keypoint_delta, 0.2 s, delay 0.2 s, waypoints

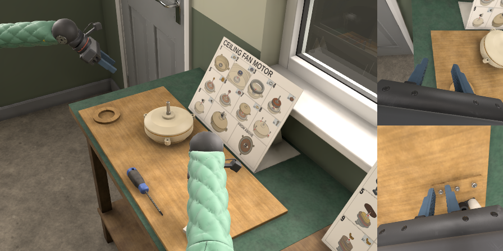R 41 894 827, 0 100 -1, 50 0 -87, 22. L -287 778 1424, 68 72 15, 22 0 -98, 50. Base. Camera 936, 0 60 80, 100 0 0

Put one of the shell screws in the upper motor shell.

R500505499499501501499501501 L500500500 B500500500
